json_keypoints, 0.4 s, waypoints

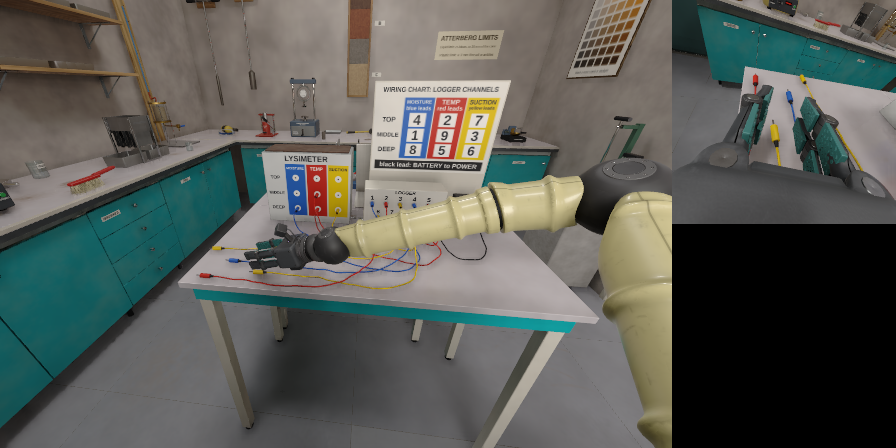R 687 274 919, 25 90 -35, 96 -27 0, 39. Base. Camera 141 9 1318, 88 9 -47, 10 -99 0
{"arm": {"points": [656.9, 165.6, 961.6, 658.7, 281.6, 919.3, 715.2, 265.9, 919.4]}, "base": [0.0, 0.0, 0.000]}

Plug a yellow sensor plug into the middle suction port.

{"arm": {"points": [658.1, 166.9, 958.8, 659.4, 282.9, 916.6, 715.9, 267.4, 916.4]}, "base": [-0.2, 0.0, 0.000]}
